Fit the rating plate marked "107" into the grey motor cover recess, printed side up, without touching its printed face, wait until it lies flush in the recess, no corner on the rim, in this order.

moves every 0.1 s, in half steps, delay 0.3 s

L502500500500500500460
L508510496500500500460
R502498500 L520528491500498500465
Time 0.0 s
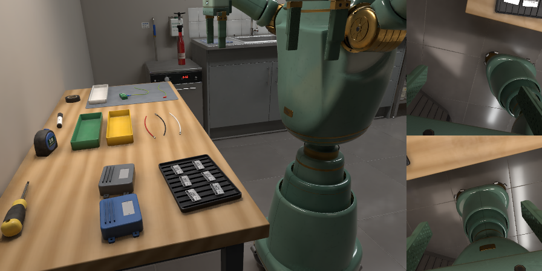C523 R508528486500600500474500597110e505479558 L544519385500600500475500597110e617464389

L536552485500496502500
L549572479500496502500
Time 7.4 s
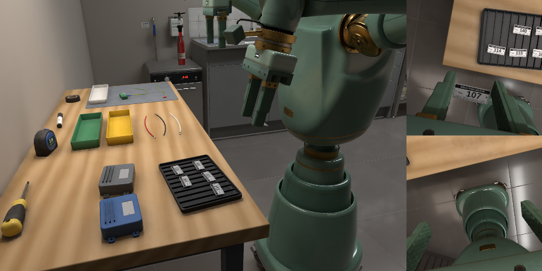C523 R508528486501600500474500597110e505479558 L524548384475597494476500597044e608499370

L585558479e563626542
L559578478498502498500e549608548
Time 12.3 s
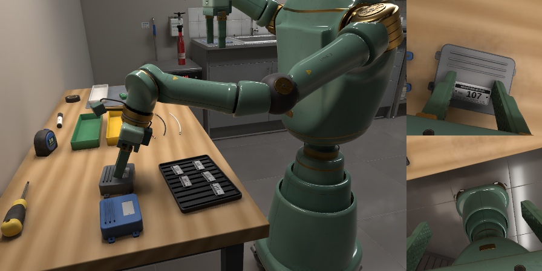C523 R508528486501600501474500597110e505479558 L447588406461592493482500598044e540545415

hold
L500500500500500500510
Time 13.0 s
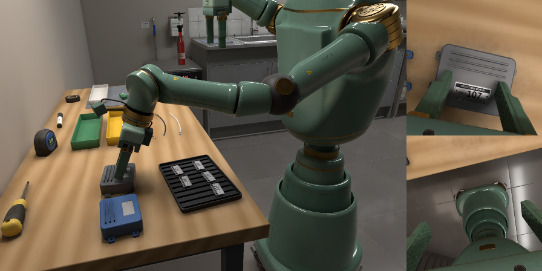C523 R508528486501600501474500597110e505479558 L447589406461592493482500598052e540546415

L502486500500500496500
L506468500500500488540
L516440502503500480540
L528420505505500472540
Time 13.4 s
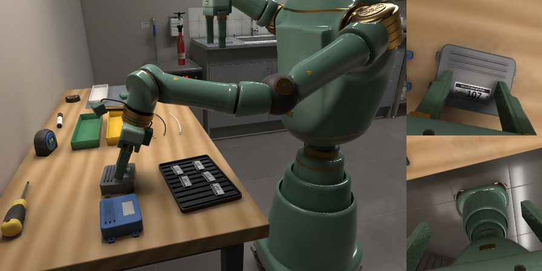C523 R508528486501600501474500597110e505479558 L447589406461592493482500598052e540546415

L538412505505500468528
L544416507505500468500
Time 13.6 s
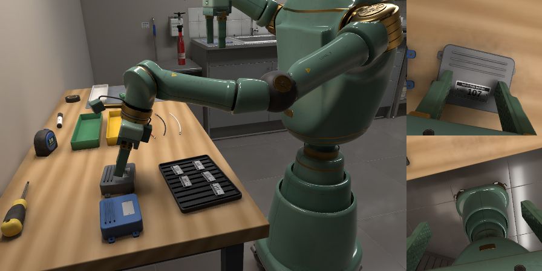C523 R508528486501600501474500597110e505479558 L448586406465593493482501598052e538543415

L542432507505500472500
L534450507505500478500
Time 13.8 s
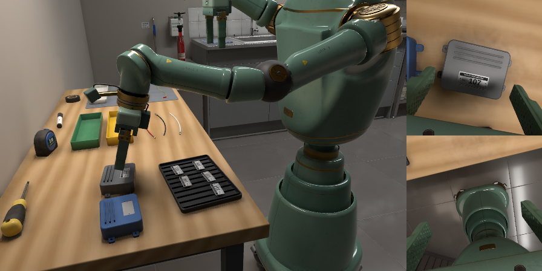C523 R508528486501600501474500597110e505479558 L450578407474596495482500598092e535536417

L522474503
L510490502500500496500
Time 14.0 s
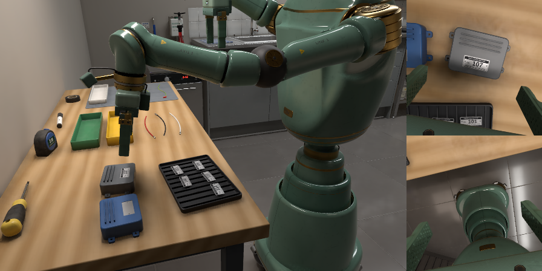C523 R508528486501600501474500597110e505479558 L454569408485599497483500598110e533529419

hold
hold
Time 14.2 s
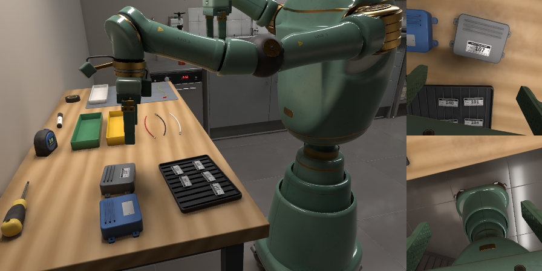C523 R508528486501600501474500597110e505479558 L458564408493600499483500599110e532524420

hold
hold
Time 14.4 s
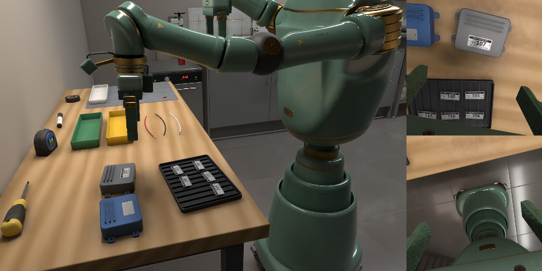C523 R508528486501600501474500597110e505479558 L459563408495600499483500599110e532524420

hold
L502498502
hold
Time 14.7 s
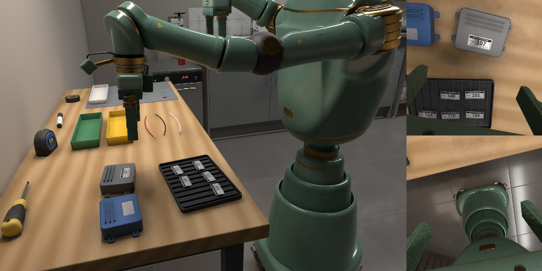C523 R508528486501600501474500597110e505479558 L459563408495600499483500599110e532524420

hold
hold
hold
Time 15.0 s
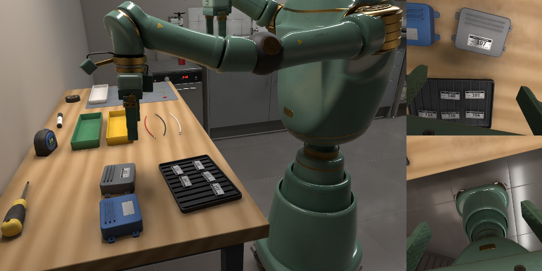C523 R508528486501600501474500597110e505479558 L459563409495600499483500599110e532524420

hold
hold
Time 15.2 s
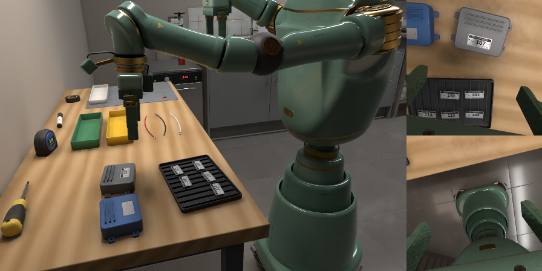C523 R508528486501600501474500597110e505479558 L459563409495600499483500599110e532524420

hold
hold
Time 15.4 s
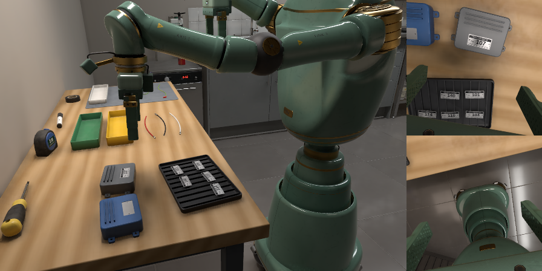C523 R508528486501600501474500597110e505479558 L459563409495600499483500599110e532524420

hold
hold
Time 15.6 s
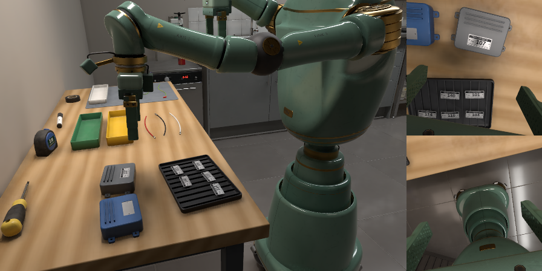C523 R508528486501600501474500597110e505479558 L459563409495600499483500599110e532524420

hold
hold
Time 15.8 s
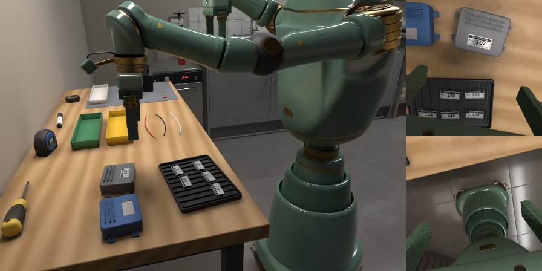C523 R508528486501600501474500597110e505479558 L459563409495600499483500599110e532524420

hold
hold
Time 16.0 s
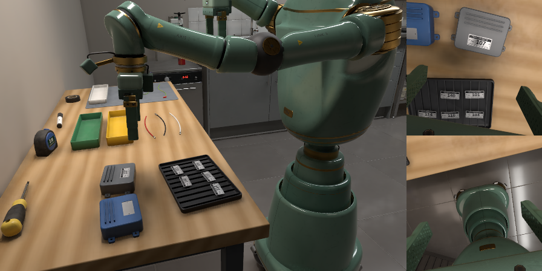C523 R508528486501600501474500597110e505479558 L459563409495600499483500599110e532524420

hold
hold
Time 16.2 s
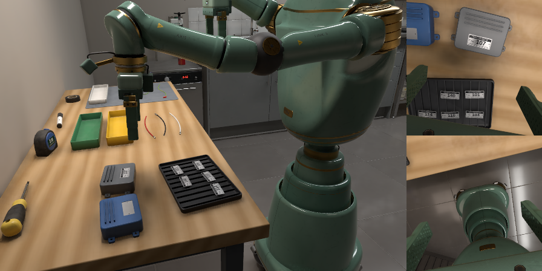C523 R508528486501600501474500597110e505479558 L459563409495600499483500599110e532524420

hold
hold
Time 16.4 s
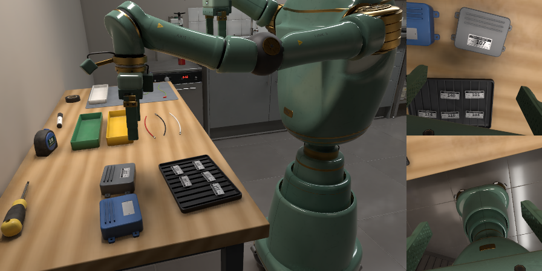C523 R508528486501600501474500597110e505479558 L459563409495600499483500599110e532524420

done
